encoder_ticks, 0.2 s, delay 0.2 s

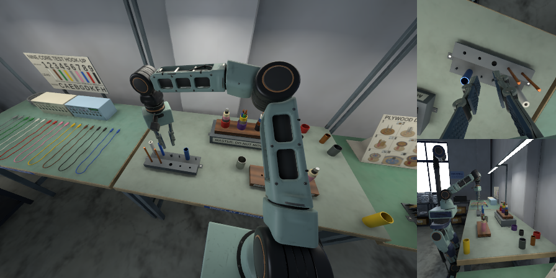R joints -3 57 82 90 -56 84 54, 363 398 1084, -1 -1 -100, -57 82 -1, 28. Torso joints 418. Base. Head 10 48. Camera -2 149 1553, 66 12 -74, 17 -98 0
2008,2693,2981,3073,1409,3004,2665,28,418,0,0,2048,2162,2593

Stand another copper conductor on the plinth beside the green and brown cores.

1856,2739,2945,2906,1376,3046,2577,28,419,0,0,2048,2164,2592
